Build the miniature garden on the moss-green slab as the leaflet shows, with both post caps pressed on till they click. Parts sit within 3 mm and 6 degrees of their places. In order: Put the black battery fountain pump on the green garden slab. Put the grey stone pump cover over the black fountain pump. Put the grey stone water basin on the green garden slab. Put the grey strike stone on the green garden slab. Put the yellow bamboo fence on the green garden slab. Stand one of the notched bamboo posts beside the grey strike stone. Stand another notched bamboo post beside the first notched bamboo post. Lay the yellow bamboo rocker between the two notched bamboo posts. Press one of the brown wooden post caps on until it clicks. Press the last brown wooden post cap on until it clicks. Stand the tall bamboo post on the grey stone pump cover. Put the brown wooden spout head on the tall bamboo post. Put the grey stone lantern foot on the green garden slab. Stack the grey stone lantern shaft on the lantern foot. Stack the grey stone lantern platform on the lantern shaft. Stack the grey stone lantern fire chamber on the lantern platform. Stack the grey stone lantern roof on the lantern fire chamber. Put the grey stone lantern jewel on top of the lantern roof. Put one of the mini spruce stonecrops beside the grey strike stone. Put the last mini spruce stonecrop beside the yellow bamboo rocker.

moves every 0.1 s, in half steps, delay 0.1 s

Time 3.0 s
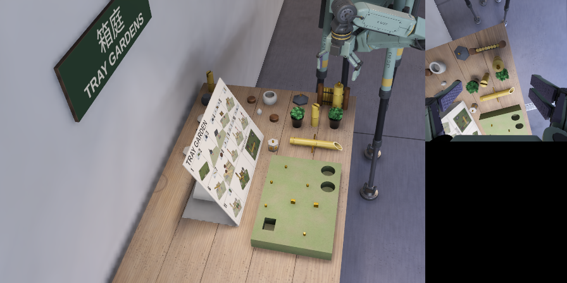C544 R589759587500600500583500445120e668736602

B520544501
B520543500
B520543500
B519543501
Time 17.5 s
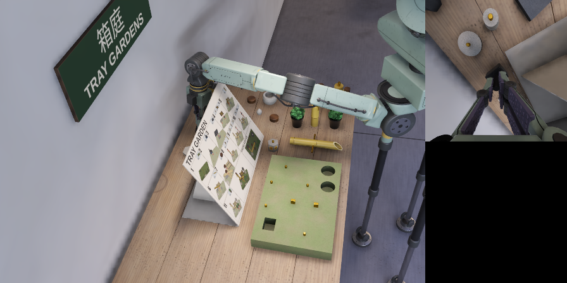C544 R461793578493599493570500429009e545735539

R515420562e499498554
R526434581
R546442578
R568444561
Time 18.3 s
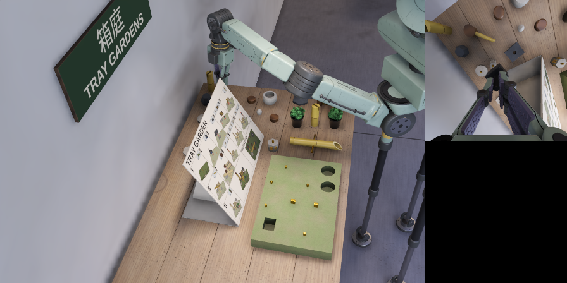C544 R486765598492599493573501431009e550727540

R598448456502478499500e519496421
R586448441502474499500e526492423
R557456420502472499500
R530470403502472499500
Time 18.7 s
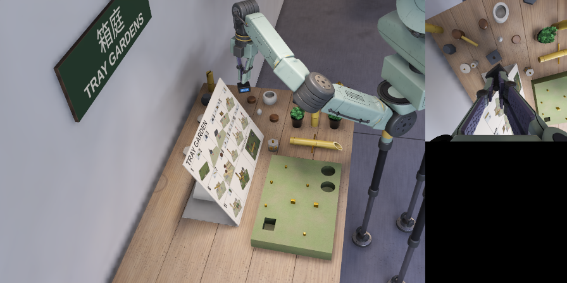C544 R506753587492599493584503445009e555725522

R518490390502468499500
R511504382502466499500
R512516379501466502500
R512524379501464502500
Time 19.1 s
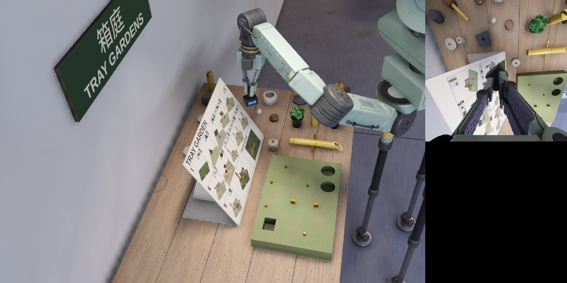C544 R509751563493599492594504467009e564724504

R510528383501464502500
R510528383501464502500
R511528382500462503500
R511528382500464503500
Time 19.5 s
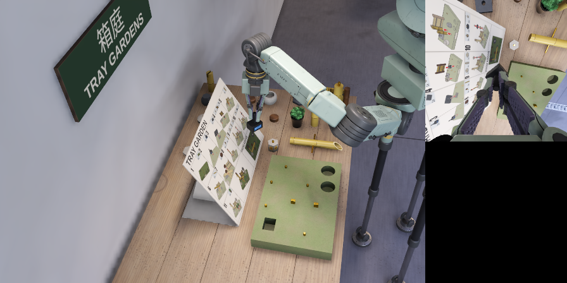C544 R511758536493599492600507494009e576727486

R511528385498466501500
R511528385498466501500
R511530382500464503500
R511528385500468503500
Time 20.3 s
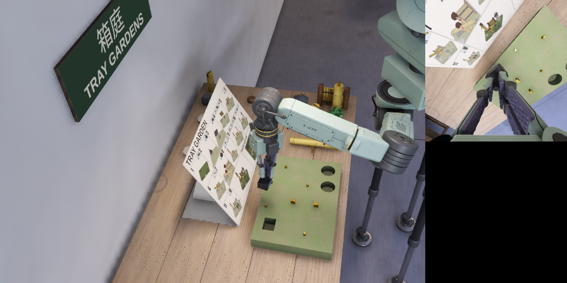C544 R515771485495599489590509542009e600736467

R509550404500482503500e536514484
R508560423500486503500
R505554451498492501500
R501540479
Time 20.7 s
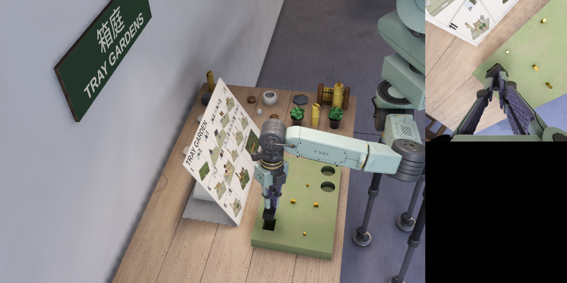C544 R517782465495599488584511554009e607741463

R499520496
hold
hold
R501500502
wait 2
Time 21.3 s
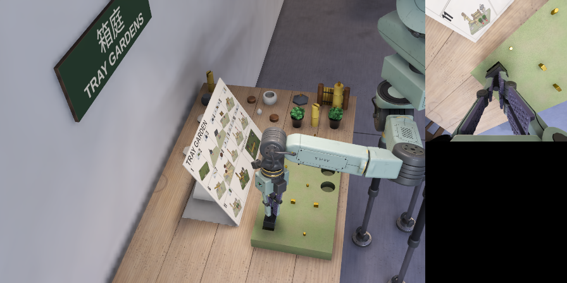C544 R517786464495599487584511554009e608743462

hold
R497500500500498500500
R494500499500494500500
R495502497
R498506497
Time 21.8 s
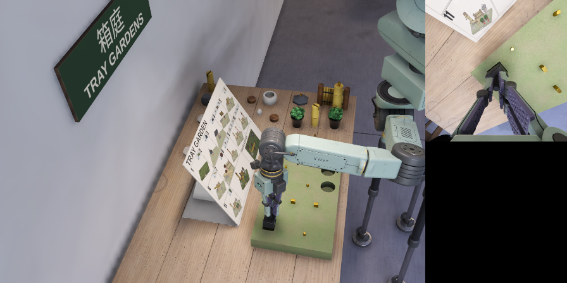C544 R516786464495599487582511556009e608743462

R500510500
R501510502
hold
R503502500
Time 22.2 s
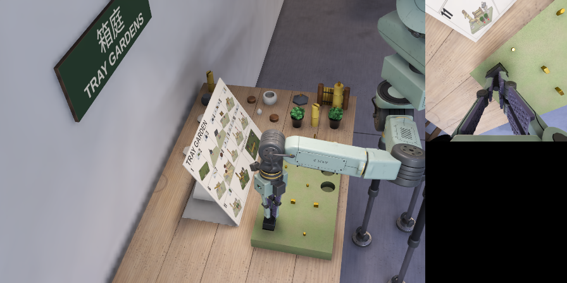C544 R516788464495599487582511556009e607744461

hold
R504500502
R501502502502500499500
R500506500503500495500
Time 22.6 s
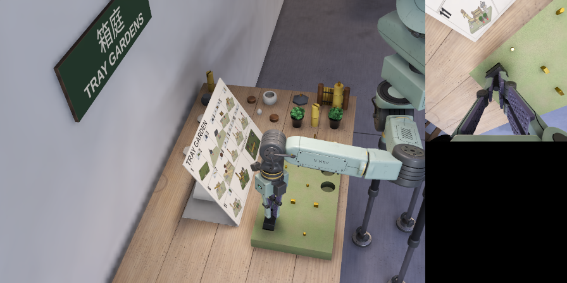C544 R517788464495599487582512556009e608744461

R497510500505498491500
R496510498506498488500
R494508499506500488500
R494508499504500489500
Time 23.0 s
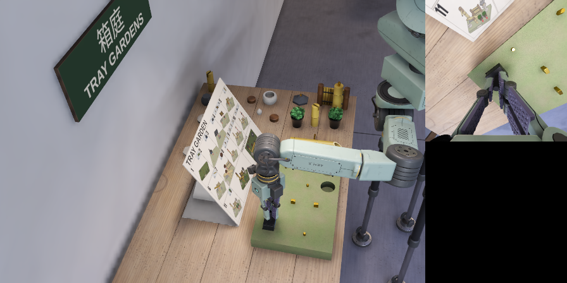C544 R516790463501599490582505556009e604745462

R497510500
R499510498
R500510500
R500510500
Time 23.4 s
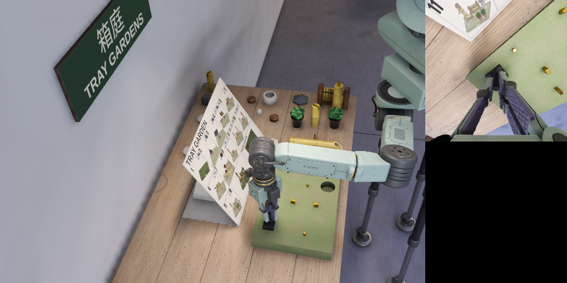C544 R515792463505599491583501556009e601746463

R500512500
R500512500
R500510500
R500510500
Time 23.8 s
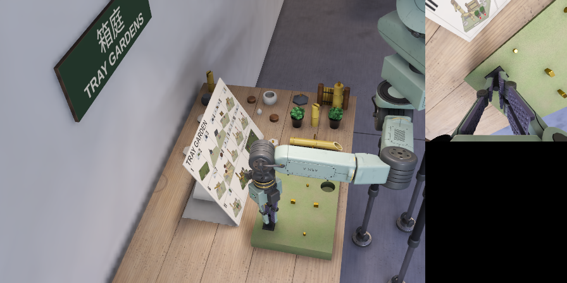C544 R515794463505599491583501556009e601747462

R500510500
R500508500
R500504500
R500504500
hold
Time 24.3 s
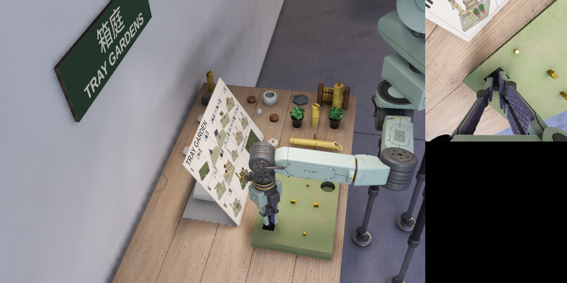C544 R515796463505599491583501556009e601748462

R500504500502500499500
hold
hold
R500500500500500500500
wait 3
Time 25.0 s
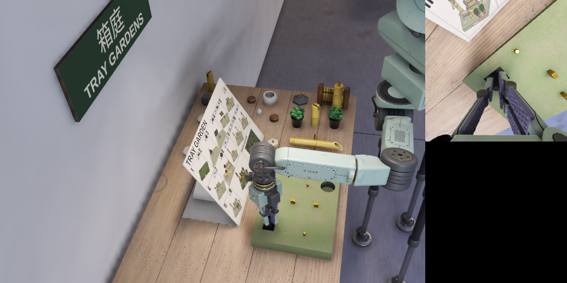C544 R515796463505600491582501557009e602748462

R500500500500500500513
R500502500
R500504500
hold
hold
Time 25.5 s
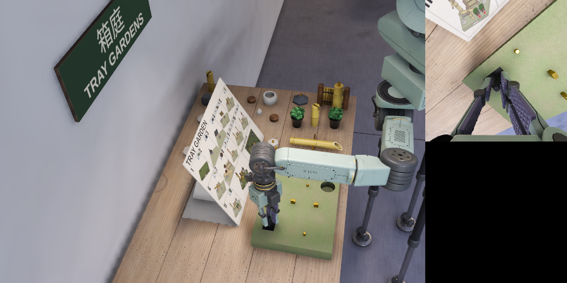C544 R515797463505600491582501557021e602748462

hold
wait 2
R500494500
R501480502
R501462504
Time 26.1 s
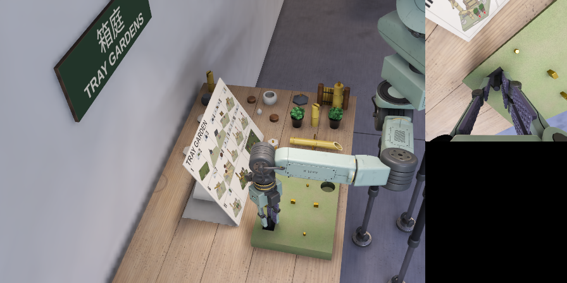C544 R515796463505600491582501557022e602748462

R504442518499502498500
R508434539499504498540
R514444576500508500540
R520462604502510499540
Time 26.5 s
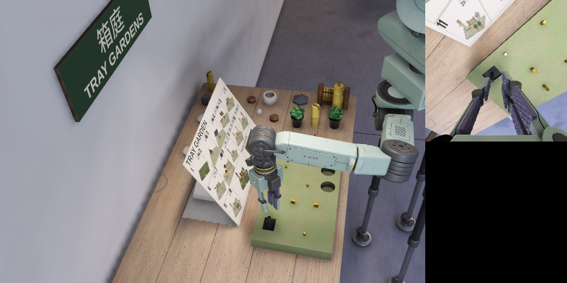C544 R516783470505599491584501555024e601742464

R523476620500512497540
R524486624499512498540
R524490624499514498540
R524490628502516499537
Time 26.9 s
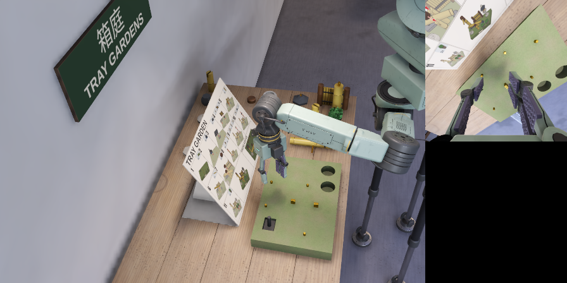C544 R522778495504599489588501547055e601736467

R523490627502516499500
R524492624500516497500
R524492624500516497500
R522490625502516499500e437502529
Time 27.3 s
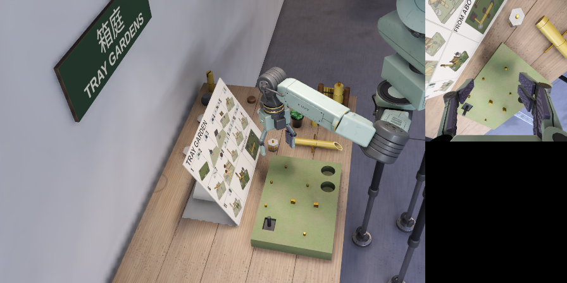C544 R528776523504599488594501535088e595731472

R523490627500518500500e427504537
R520492626500518500500e431488552
R513490627500516500500e419500561
R499488625502516499500e410506573
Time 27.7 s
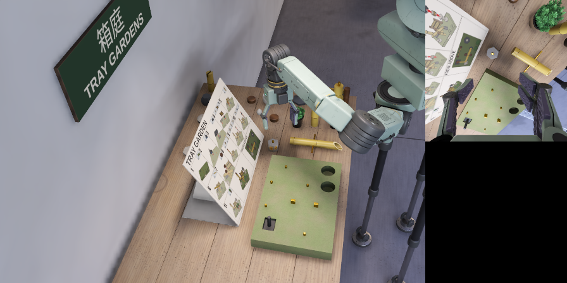C544 R533774550502599486597501523088e581729481

R473490615500516497500e419496584
R451492602499516498500
R425500589500516500500
R405516577501514502500
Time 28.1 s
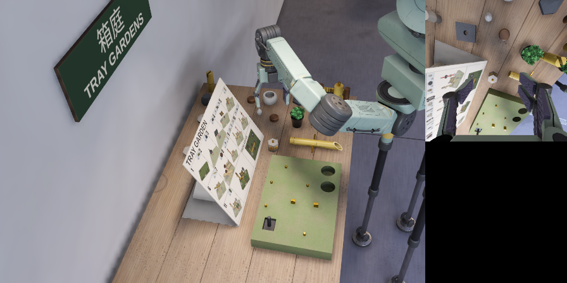C544 R526772575502599485599500511088e563729500

R404542563501512502500
R414566555501512502500
R429584546500512503500
R446588532500510503500
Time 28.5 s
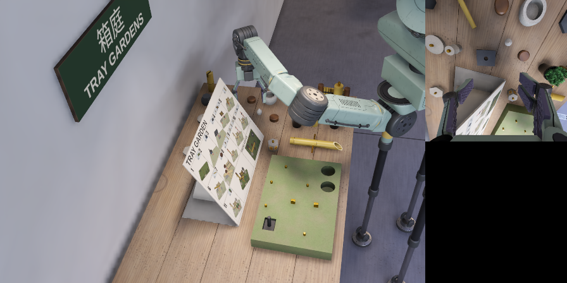C544 R507782589501599485600499502088e550734518

R467572516
R484548505501504502500
R493524498
hold
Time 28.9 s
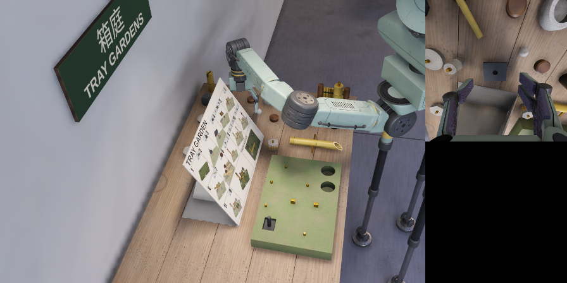C544 R502795593500599485600499497088e545742523

hold
hold
R500500500
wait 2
R499512498500500500488
R498526497
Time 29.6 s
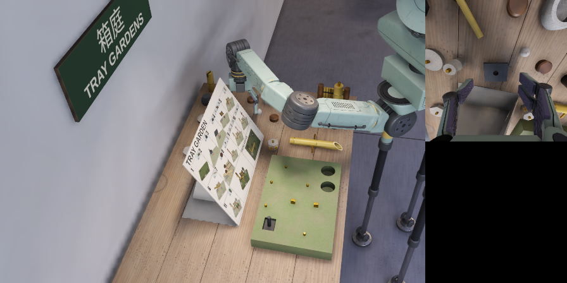C544 R501796593500599485600500497088e545743523

R499540498
R498546501
R498538501
R500524500500500500460
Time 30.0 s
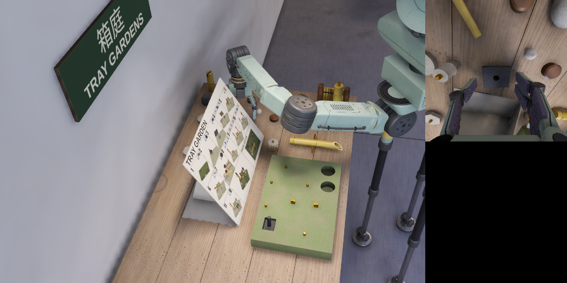C544 R501803592500599485600500497076e544746522

R502512499501500502460
R500504500501500502460
R500502500500500500460
R500500500500500500490
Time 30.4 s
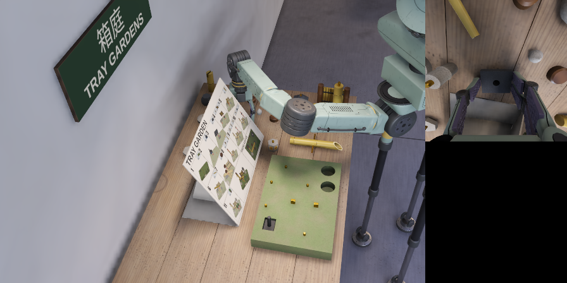C544 R501807592499599485600500497060e544748521

R500500500500500500490
R500500500500500500490
hold
hold
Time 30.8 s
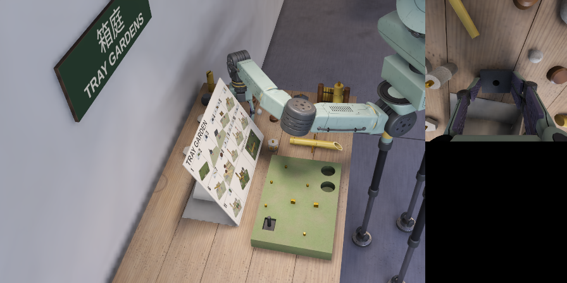C544 R501807592499599485600500497059e544748521

hold
R500482500
R502460499500498500500
R508428494500492500500
R519402488500486500500
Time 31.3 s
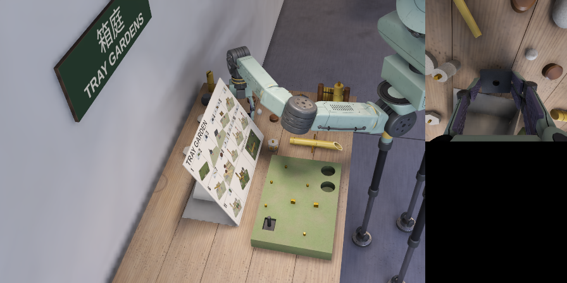C544 R501801592500599485600500499059e544746521

R531388481500480500500
R543386471499478498500
R561406457499476498500
R578432447499472498500
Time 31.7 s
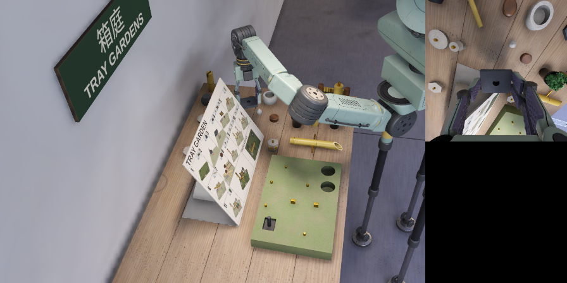C544 R509777587502599486599500514059e550734519

R591464434499470498500e552478424
R596490422499468498500e547508407
R576506405500468497500e551520404
R552510391500466497500
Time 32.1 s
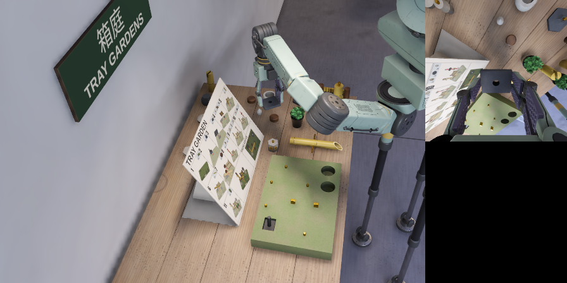C544 R528770571504599486593501536059e561729502

R526510381499466496500
R504510375499466498500
R487512373499464498500e573508438
R479512369499462498500e570504450
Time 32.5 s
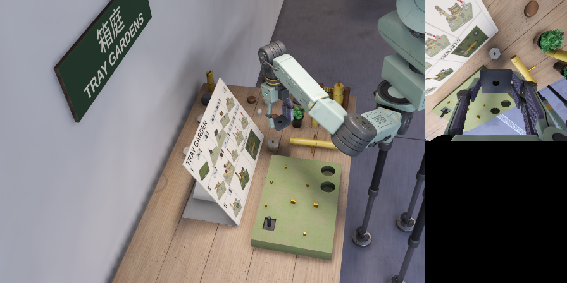C544 R532772545508599488581500559059e576733482

R475510375500464500500
R476510372498466501500
R478510375497468500500
R477510373497468500500
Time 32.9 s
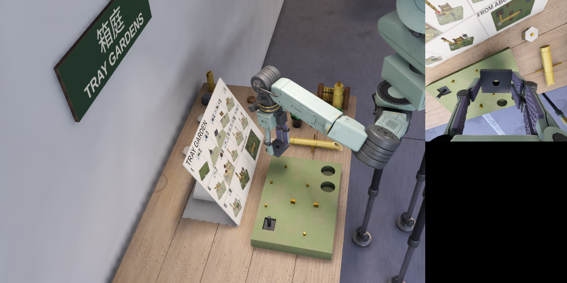C544 R526774517512599491562500578059e589735472

R475510375498468501500
R474510373498470501500
R475510375498474501500
R476514376498476501500
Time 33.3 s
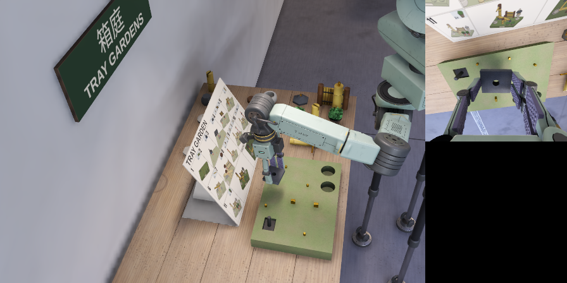C544 R521776489514599494543499590059e596739467

R479524382498478501500
R481534398498482501500
R485538433497490500500
R491536469497496500500
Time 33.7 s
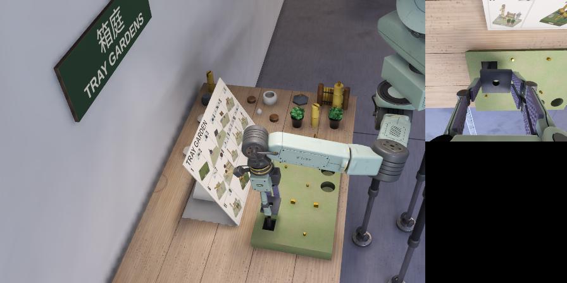C544 R516782466514599497528499596059e596743466

R494522489498498501500
hold
hold
hold
hold
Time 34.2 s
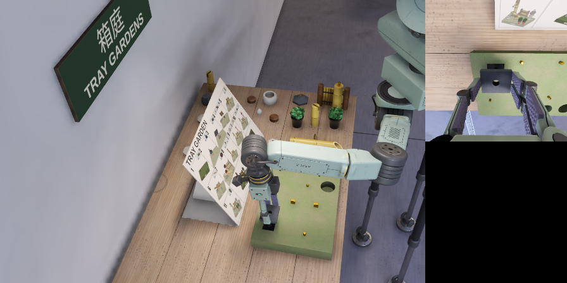C544 R515786463514599496527500596059e595745465

R500500500
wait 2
R500502500
R497506500
R496508498
R497510500
R500510500
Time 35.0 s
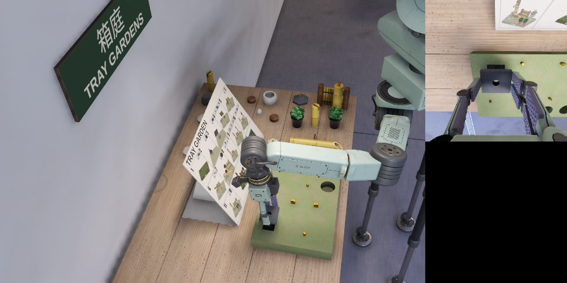C544 R515787463514599496527500596059e595746465

R500510500
R500510500
R500510500498500501500
R500510500
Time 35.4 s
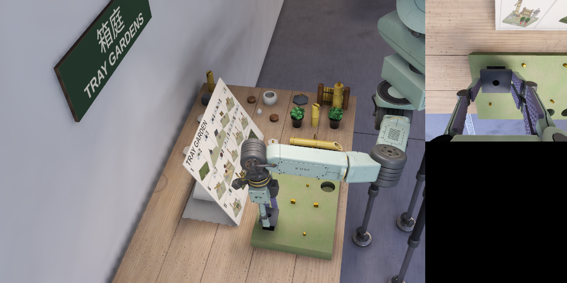C544 R515790463514599496527500596059e595747464

R500510500498500504500
R500510500498500507500
R503510500498500507500
R503510500498500507500
